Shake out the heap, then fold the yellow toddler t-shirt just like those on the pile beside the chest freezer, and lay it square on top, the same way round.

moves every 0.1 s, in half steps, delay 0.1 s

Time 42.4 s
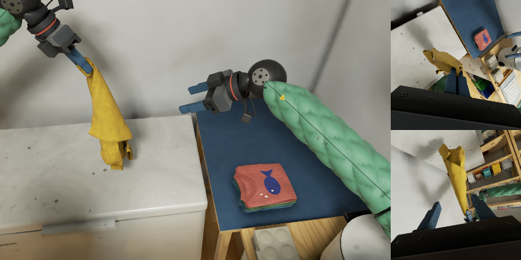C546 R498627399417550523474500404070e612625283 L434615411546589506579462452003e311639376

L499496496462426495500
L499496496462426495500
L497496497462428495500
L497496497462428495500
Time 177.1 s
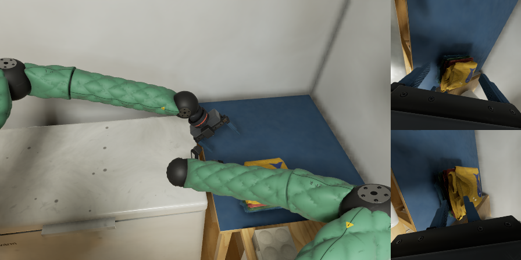C546 R538710395578555529555417510034e584619312 L532698425566575496575435513110e373626413

R501498496 L501496496
L503496494
hold
hold
hold
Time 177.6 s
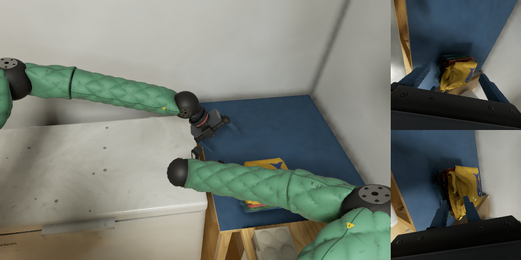C546 R539710395578555529555417510034e585619312 L533698425566575496575435513110e374626413

R513498499500500497494
R528502501501500496490
R534506501501500496500
R535510502
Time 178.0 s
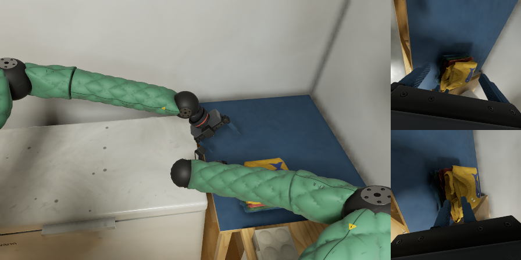C546 R543711395579553530553416509024e585619311 L533698425566575496575435513110e374626413

R532512502500500497500
R528514501
R523512500
R517508500
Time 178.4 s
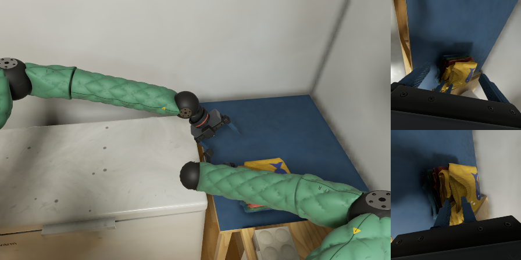C546 R550714396580552530552415509024e587620309 L533698425566575496575435513110e374626413

R514504500
R513502499
R514500500
R517498500
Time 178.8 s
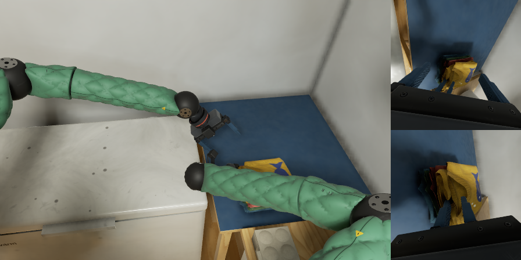C546 R553715397580552530552415509024e588620307 L533698425566575496575435513110e374626413

R517498500
R516498502
R508498500
hold
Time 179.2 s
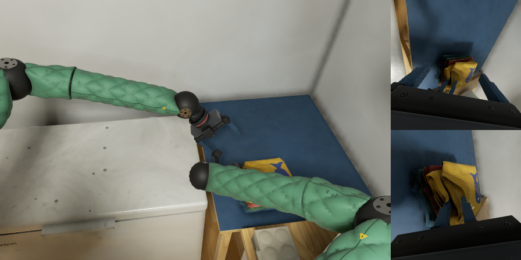C546 R556715397580552530552415509024e589619306 L533698425566575496575435513110e374626413

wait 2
R501496499500498500494
R504494499500498500476
R504494499
R503494497
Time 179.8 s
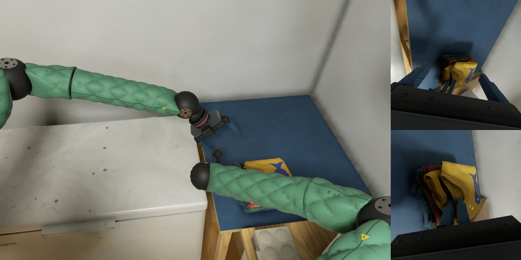C546 R557715397580552530552415510002e590619305 L533698425566575496575435513110e374626413

L497496497
R499496499
hold
hold
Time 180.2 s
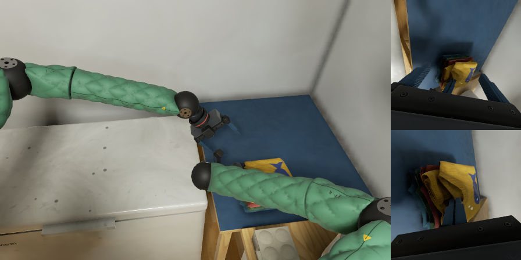C546 R557715397580552530552415510002e590618305 L533698425566575496575435513110e374626413

hold
R499496499
R497494497
R494490497
R490488496
R487490496
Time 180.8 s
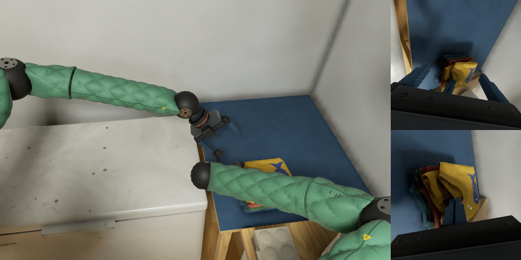C546 R556713397580552530552415510002e590618305 L533698425566575496575435513110e374626413

R487492496
R487494496
R490496496
hold
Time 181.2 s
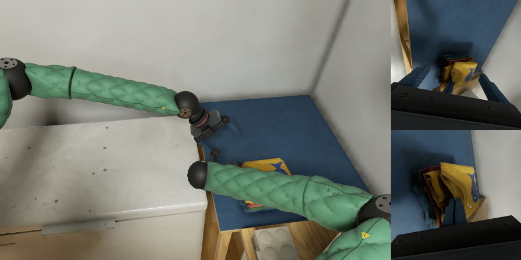C546 R554713396580552530552415510002e589618306 L533698425566575496575435513110e374626413

R499496499
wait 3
R493498496
R486498494
R482498493
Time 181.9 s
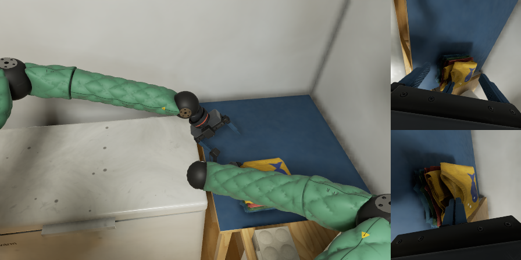C546 R553713396580552530552415510002e589618307 L533698425566575496575435513110e374626413

R483498491
R483500491
R486500491
R492500494
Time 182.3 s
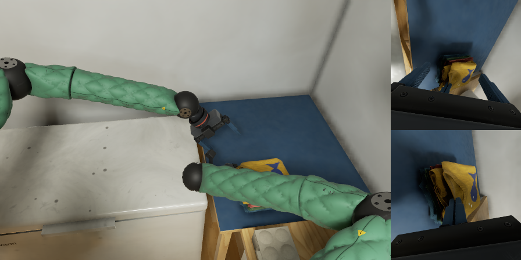C546 R550713395580552530552415510002e588618308 L533698425566575496575435513110e374626413

hold
hold
hold
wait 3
R499496499501502501500 L499496499
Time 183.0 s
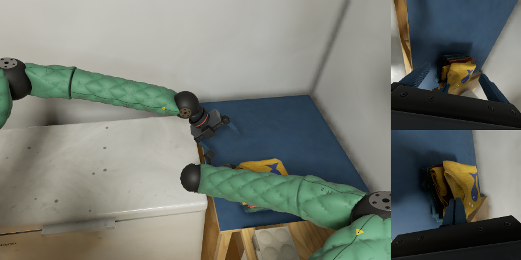C546 R549713394580552530552415510002e588618308 L533698425566575496575435513110e374626413

R500496497501502501512e500518500
R503494497e500516500
R504492499e499506504 L497496497
R503490500
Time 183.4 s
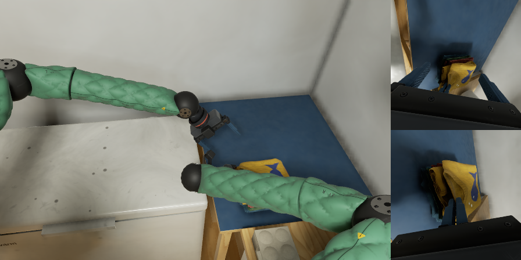C546 R550713395580553530553415509014e589619307 L533697425566575496575435513110e374625413

R499496499
R497498497
R497492500
R490492498
